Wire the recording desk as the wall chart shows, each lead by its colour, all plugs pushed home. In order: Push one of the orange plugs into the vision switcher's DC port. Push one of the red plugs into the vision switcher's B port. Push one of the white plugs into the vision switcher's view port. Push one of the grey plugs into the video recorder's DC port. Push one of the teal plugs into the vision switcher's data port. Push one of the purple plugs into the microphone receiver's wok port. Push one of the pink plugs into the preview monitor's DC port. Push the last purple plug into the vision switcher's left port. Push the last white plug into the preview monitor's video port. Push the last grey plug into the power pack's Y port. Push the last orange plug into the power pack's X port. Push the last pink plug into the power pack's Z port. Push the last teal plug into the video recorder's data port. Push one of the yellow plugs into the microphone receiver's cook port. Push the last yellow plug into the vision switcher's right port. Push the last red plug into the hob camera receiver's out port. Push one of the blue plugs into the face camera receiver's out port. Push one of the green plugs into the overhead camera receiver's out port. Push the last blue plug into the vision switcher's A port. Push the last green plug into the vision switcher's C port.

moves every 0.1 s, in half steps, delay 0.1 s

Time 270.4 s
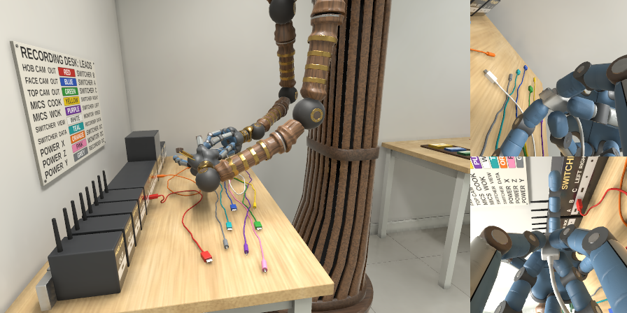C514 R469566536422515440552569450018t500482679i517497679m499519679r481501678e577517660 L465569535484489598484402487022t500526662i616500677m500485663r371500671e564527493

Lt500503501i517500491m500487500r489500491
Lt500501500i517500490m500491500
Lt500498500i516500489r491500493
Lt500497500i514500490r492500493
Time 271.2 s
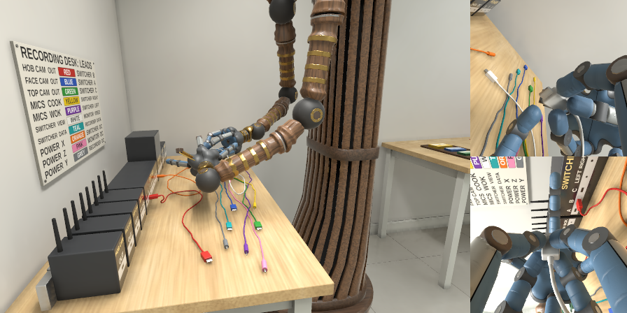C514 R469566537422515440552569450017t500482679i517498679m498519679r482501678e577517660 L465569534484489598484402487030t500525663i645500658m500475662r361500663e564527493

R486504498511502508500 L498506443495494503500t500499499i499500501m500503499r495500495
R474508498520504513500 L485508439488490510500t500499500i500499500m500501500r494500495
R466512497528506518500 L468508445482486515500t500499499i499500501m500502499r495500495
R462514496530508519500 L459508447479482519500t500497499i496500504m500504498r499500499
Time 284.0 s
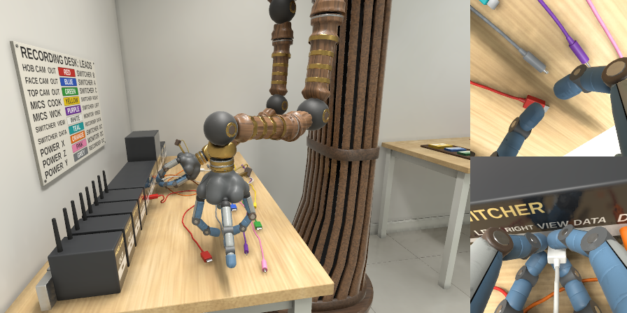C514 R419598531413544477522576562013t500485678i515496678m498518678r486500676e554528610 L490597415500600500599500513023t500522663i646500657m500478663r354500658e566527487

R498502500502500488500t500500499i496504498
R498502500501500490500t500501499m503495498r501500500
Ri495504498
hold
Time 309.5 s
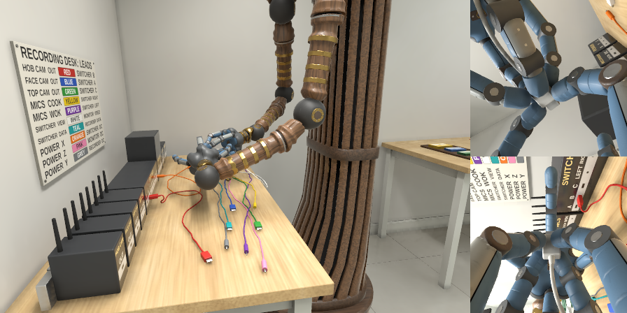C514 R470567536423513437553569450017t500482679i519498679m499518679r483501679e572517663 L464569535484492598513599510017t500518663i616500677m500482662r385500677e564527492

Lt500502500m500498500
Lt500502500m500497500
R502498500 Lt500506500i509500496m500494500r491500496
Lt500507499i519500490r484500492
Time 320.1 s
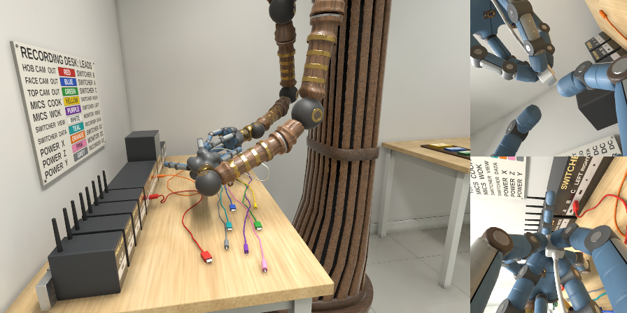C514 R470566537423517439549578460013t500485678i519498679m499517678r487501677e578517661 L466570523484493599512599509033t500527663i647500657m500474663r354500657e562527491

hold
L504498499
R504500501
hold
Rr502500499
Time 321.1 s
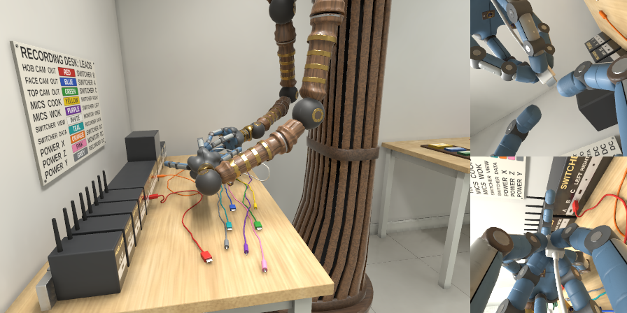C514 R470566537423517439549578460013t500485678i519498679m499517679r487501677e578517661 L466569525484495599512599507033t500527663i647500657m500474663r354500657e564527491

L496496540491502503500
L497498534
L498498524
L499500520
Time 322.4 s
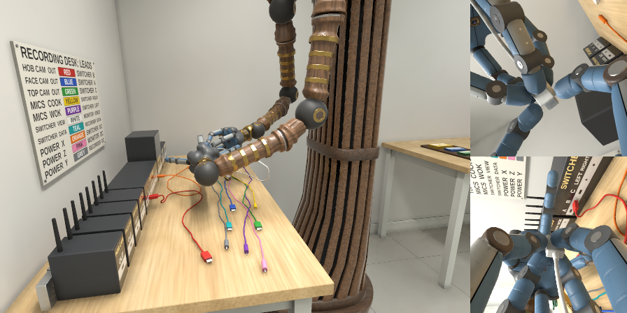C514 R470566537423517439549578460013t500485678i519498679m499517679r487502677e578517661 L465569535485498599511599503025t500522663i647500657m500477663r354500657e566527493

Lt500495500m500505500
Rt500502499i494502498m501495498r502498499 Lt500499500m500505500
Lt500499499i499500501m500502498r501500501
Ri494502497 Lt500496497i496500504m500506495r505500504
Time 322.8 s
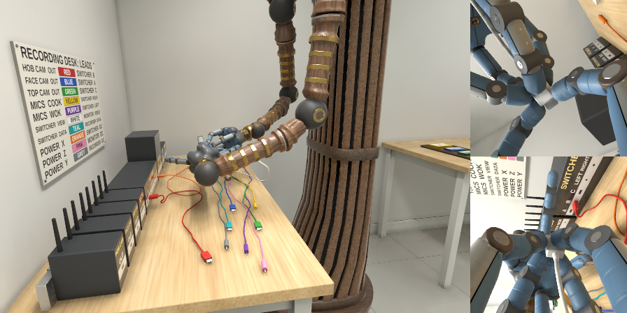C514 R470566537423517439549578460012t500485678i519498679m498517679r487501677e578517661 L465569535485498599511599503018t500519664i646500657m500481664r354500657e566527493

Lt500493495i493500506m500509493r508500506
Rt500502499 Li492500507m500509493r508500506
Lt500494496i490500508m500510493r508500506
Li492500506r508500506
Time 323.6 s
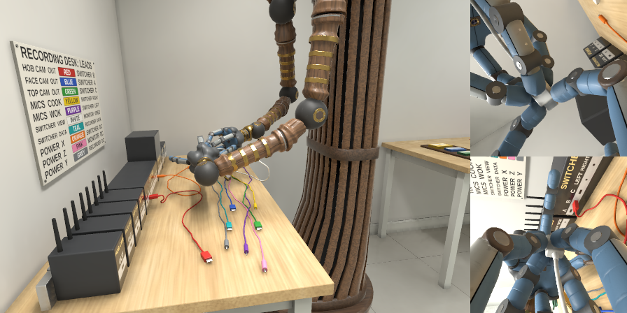C514 R470566537423517439549578460012t500485678i519498679m498516679r487500677e578517661 L465569535485498599511599503016t500517662i631500670m500482662r370500669e566527493

Lr508500504
Lr507500504
hold
Li499500500r505500503
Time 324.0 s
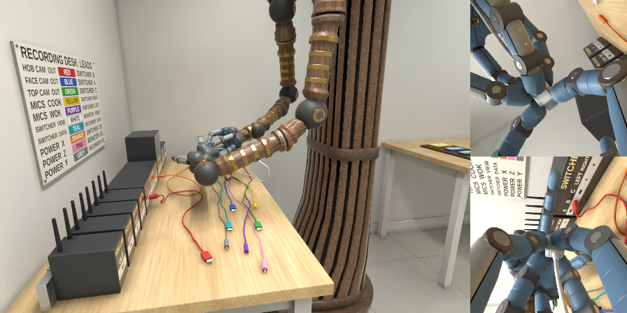C514 R470566537423517439549578460012t500485678i519498679m498516679r487500677e578517661 L465569535485498599511599503016t500517662i629500671m500482662r380500674e566527493

Ri496502498m502497498
Rt500501500i499501500m501499500r501500500 Li498500501
Rt500499500i501500500m500501500r499500500 Li495500503
Rt500498500i501500500m500501500r498500500
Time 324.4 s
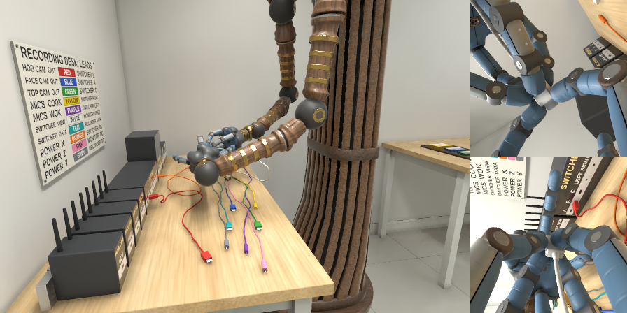C514 R470566537423517439549578460012t500485678i519498679m498517679r487501677e578517661 L465569535485498599511599503016t500517662i627500672m500482662r384500677e566527493

Rt500497500i502500500m500502500r497500500
Rt500497500i502500500m500503500r497500500
Rt500494500i506501500m501506500r493500500
Rt500490501i509501500m502510500r488499501
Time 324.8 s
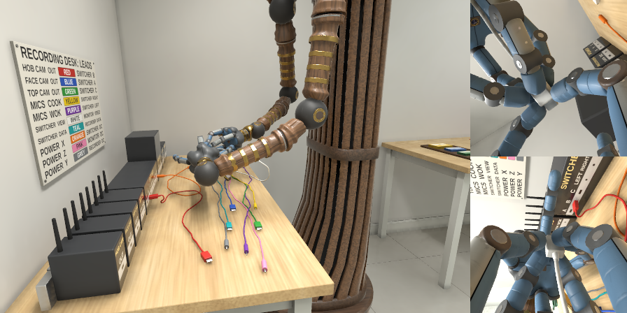C514 R470566537423517439549578460017t500482678i521498679m497519679r484501677e578517661 L465569535485498599511599503016t500517662i623500674m500482662r384500677e566527493

Ri506502500
Rt500494500
Rt500498500i501501500m501502500r496500501
hold
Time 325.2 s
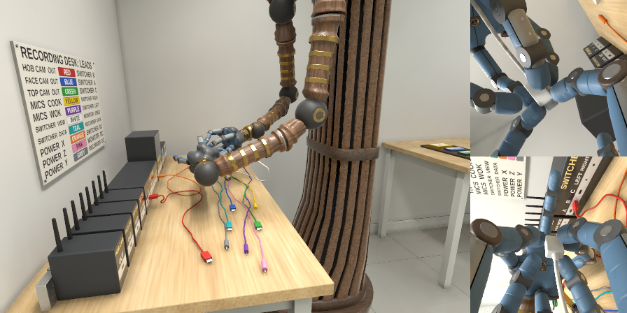C514 R470566537423517439549578460036t500472679i528499679m499528679r473500678e578517661 L465569535485498599511599503016t500517662i623500674m500482662r384500677e566527493

hold
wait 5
R504498501
R513496508
R524494518
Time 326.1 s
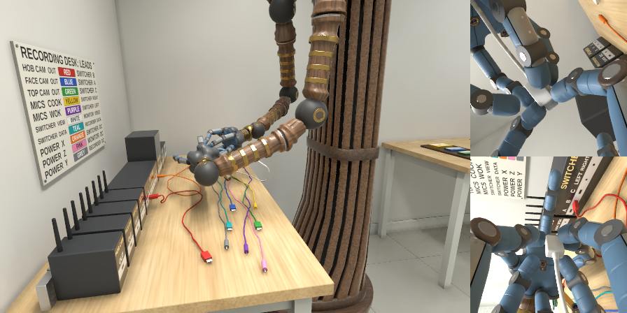C514 R471566537423517439549578460037t500472679i529500679m500528679r472500679e579517661 L465569535485498599511599503016t500517662i623500674m500482662r384500677e566527493

R535496521494502497500
R541496520489502492500
R536498515485502492500
R527500510487502492500
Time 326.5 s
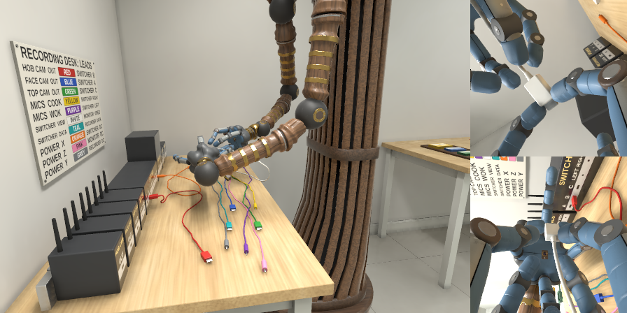C514 R479566542423516439551572454037t500472679i529500679m500528679r471500679e580513668 L465569535485498599511599503016t500517662i623500674m500482662r384500677e566527493

R516500502491500495500
R506500501
R502500500500500500500
hold
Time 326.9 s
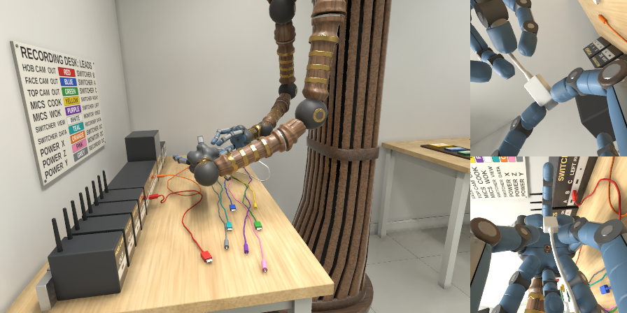C514 R480566543423516438553569451037t500472679i529500679m500528679r471500679e579512670 L465569535485498599511599503016t500517662i623500674m500482662r384500677e566527493

hold
hold
hold
R494502501498490500500 L502502500507498497500
R483502504498482500500 L502502500513498494500
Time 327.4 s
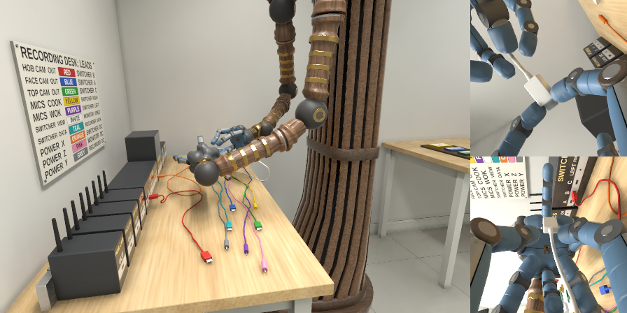C514 R480566543423516438553569451037t500472679i529500679m500528679r471500679e579512670 L465569535485498599511599503016t500517662i623500674m500482662r384500677e566527493

R477502507498476498500e430486538
R477504507496474497500e417480542 L500500500502500498500
R477504503496476497500e410480535
R477502489498484500500e429490514
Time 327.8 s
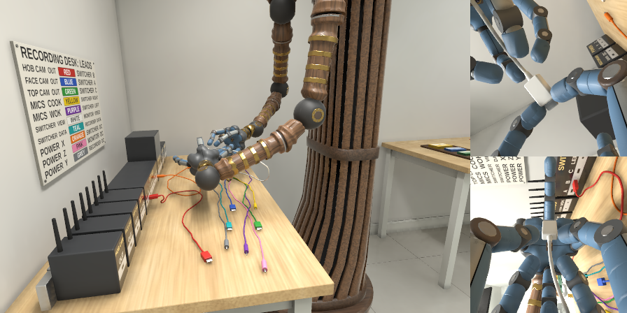C514 R476567543434515426561567459037t500472679i529500679m500528679r471500679e565509678 L464570535484493599514599509016t500517662i623500674m500482662r384500677e564527492

R479502481500492500500t500501500i499500500m500499500r501500500e456504494
R481502475t500504498i494500497m500495498r505500498e479512481
R485504476500500500500t500501500i499500500m500499500r501500500e491514478
Rt500503499i495500498m500496498r504500498 L502498498
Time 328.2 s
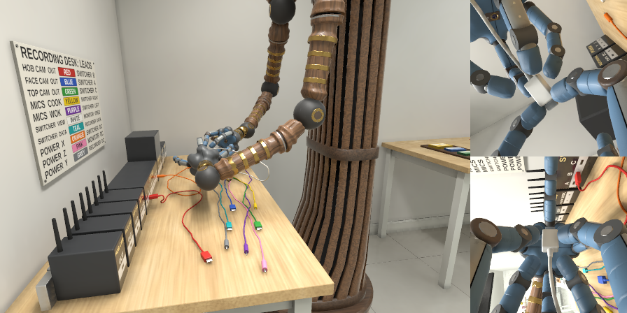C514 R471568540441515421565567464035t500473678i527500679m500527678r473500678e554509678 L464570535484493599514599509016t500517662i623500674m500482662r384500677e565527492

Rt500505498i492500497m500493497r507500497
Rt500499501i501500501m500501501r499500501
R502498500
hold
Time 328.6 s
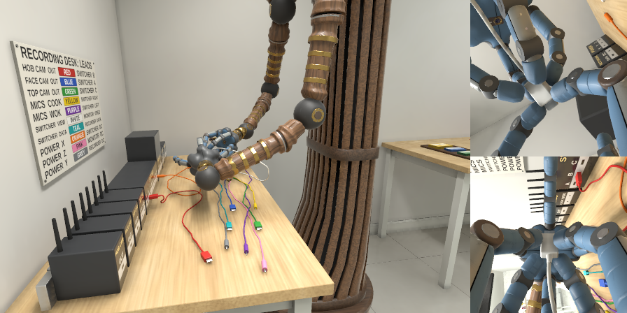C514 R470568538440515421565567463026t500477677i521500676m500522676r478500676e554510676 L465570535484493599514599509016t500517662i623500674m500482662r384500677e565527492

hold
R498500498
R496500497t500503500i497500500m500498500r502500500
Rt500509500i495500500m500492500r508500500
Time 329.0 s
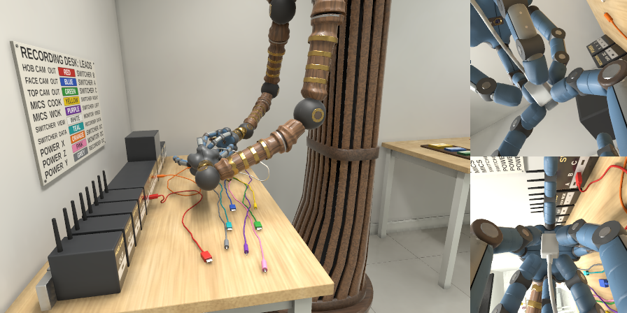C514 R470568538440515421565567463034t500473679i526500679m500526679r473500679e553510676 L465570535484493599514599509016t500517662i623500674m500482662r384500677e565527492

Rt500506500i495500500m500490500r510500500
Rt500506500i495500500m500495500r505500500
Rt500504500i495500500m500499500r505500500
Rt500502499i498500499m500496498r503500499
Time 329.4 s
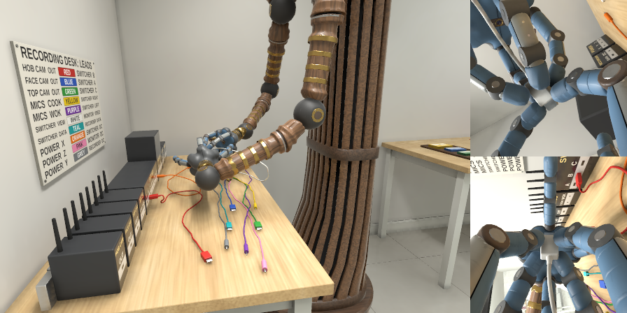C514 R469568538440515421565567463021t500480679i522500679m500520680r480500679e553510676 L464569535484493599514599509016t500517662i623500674m500482662r384500677e565527492

Rt500504497i494500497m500491496r508500496
Ri496501497r507500496
Rm500493497r506500497
Rr505500497
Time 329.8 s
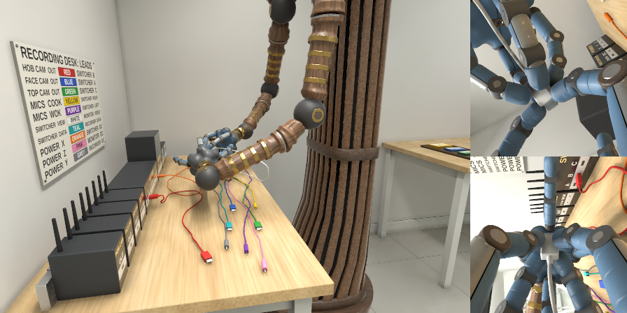C514 R469568538440515421565567463018t500481679i520499679m500519679r482500679e553510676 L465570535484493599514599509016t500517662i623500674m500482662r384500677e565527492

hold
Rm501494497
hold
hold
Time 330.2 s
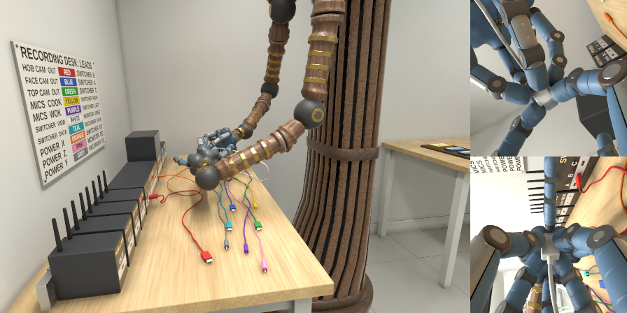C514 R469568538440515421565567463018t500481679i520500679m499519679r482501678e553510676 L465570535484493599514599509016t500517662i623500674m500482662r384500677e565527492

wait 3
Ri495501497m502494497r504498498
Lt500496498i499500500m500506497
Lt500498498m500504498r499500499
Lt500497498i501500499r496500498
Rt500504498i494502497m502493497r506499497 Li500500499r494500497
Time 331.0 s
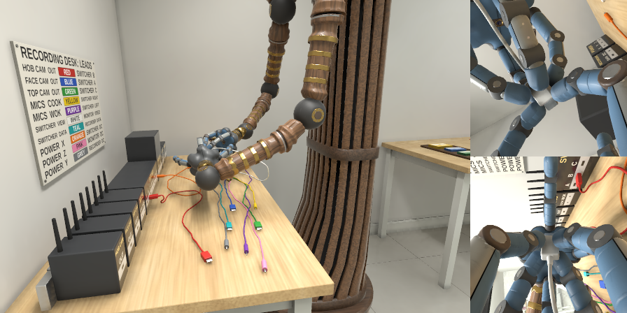C514 R469568538440515421565567463018t500481679i520499678m499518679r482500679e553510676 L465570535484493599514599509016t500518663i622500675m500482663r385500677e565527492

Rt500505497i492502496m502492496r508499496 Lr494500497
hold
Li502500499
Rm502492496
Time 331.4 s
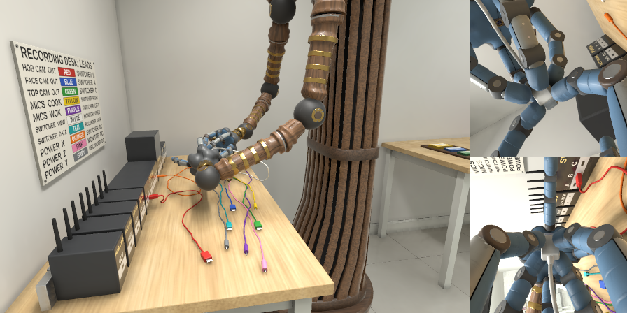C514 R469568538440515421565567463017t500481678i520499678m500518679r482500678e553510676 L465570535484493599514599509017t500518663i623500673m500482663r378500674e565527492

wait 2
Rt500504498i493502497m502493496r506498497 Lt500498499m500502499
Lt500501500m500501500
Ri494502497m502494497r505498498 Lm500499500
Lt500502500m500498500
Rr504498498 Lt500502500m500497500
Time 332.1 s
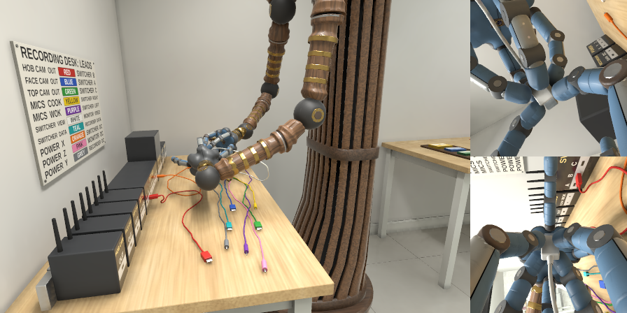C514 R469568538440515421565567463017t500481678i520499678m500518679r482500679e553510676 L465570535484493599514599509020t500520663i623500673m501480663r378500674e565527492

Rt500503499m503495498 Lt500503500m500497500
Lt500506500i509500495m500494500r490500494
Li514500491r484500490
Li517500488r482500488
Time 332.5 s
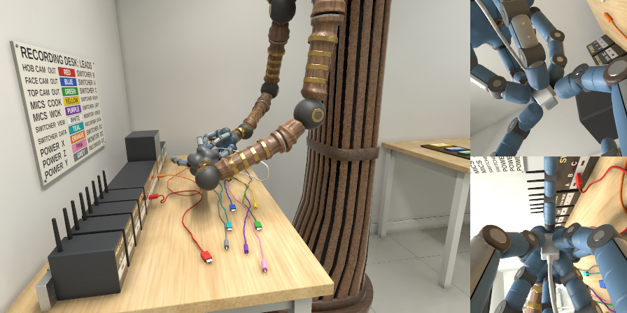C514 R469568538440515421565567463018t500481679i520499678m500518679r482500678e553510676 L465570535484493599514599509031t500525663i631500669m501475663r370500669e565527492

Li513500490r487500490
Li509500493r492500493
Li505500496r495500496
L503500490t500498500i503500497m499502500r496500497
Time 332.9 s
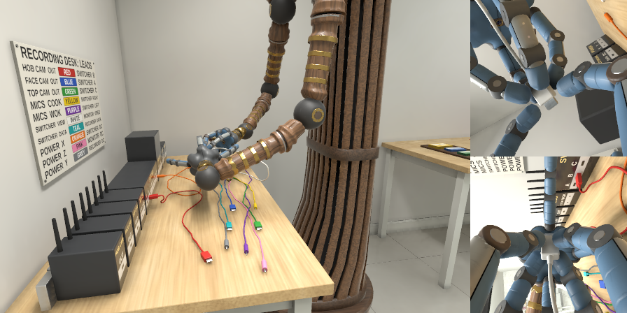C514 R469568538440515421565567463018t500481679i520499678m500518679r482500678e553510676 L465570535484493599514599509033t500526663i643500659m501474663r357500659e565527492

L506500477t500497498i500500501m499504498r500500501
R493494491499502504500 L508502457500498498500t500498500i501500499m500502500r499500500
R477486476498508512500 L513502439496498497500t500499500m500501500
R463478462497514518500 L513502427489494494500t500498499i497500503m500503498r503500502
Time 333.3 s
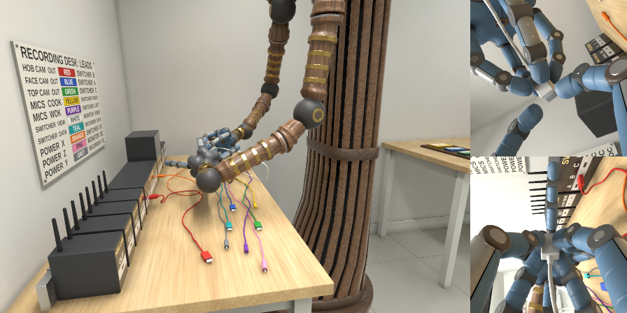C514 R468567537439513422563568462018t500481679i520499678m500518679r482500678e553510675 L466570528483494598515598509028t500524662i645500658m500476662r354500658e564527492

R451470452498522524500 L512500419482488487500t500499500i501500499m500501500r499500499
R449470450502526525500 L514498417476484484500t500498499i498500502m500503499r499500499
R450472454505528523500t500504498m502494497r505498498 L514494417474484484500t500499501i502500498m500500502r495500496
R456480459509530520500t500505497i493502496m502493496r506498497 L512492421474486482500t500499500i501500499m500501500r497500497
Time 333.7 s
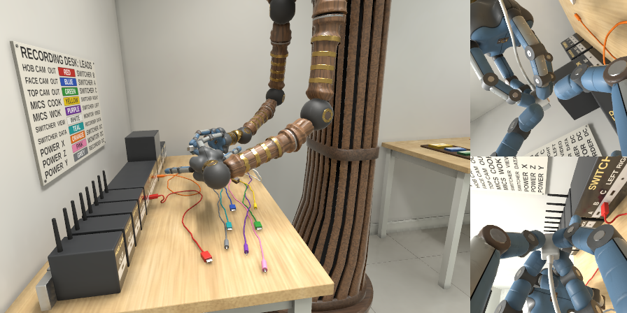C514 R456561527426501433544577454018t500481679i521499678m500518679r482500678e559519659 L468571510474511596524597496024t500522662i644500659m500478662r358500661e570528491

R459486462514532516500i493501497m500492496r507500497 L509492425473486480500t500497499i495500504m500504498r501500501
R465492466518530515500 L505492428472486482500t500500501i501500499m500500501r498500498
R472498470523528511500 L502492432474486482500t500501501m500499501
R478504472527524506500 L502490436475486480500
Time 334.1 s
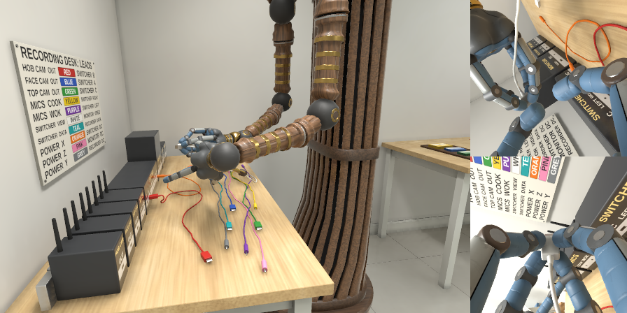C514 R447559520413497450523587456017t500482678i520499678m499518679r483501678e565526637 L469570493467534588539590480021t500521662i644500659m500480662r356500659e576528491

R482508473532520503500 L501490437475486480500r497500497
R487512476534514501500 L501494439475486480500
R491512480534508501500 L501496441475484480500
R492514485536504501500 L499496441475484478500
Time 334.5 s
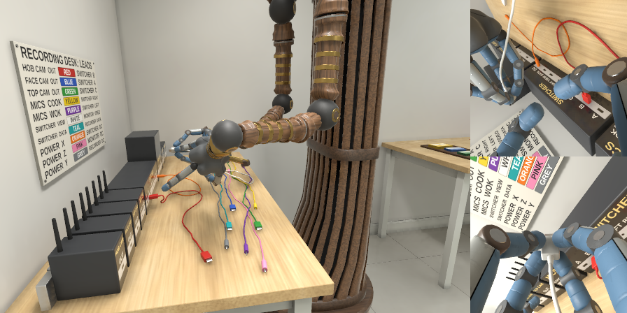C514 R443562513407506463515596478016t500482678i520499679m499517678r483501678e563528623 L469570477464557574557576469024t500522663i646500657m500478663r356500660e575528490

R492512489536500501500 L499498441477482478500
R493514495536498501500 L501502441479480479500
R492514501536496503500 L503506442479480481500
R491516505536494503500 L505508442479480481500
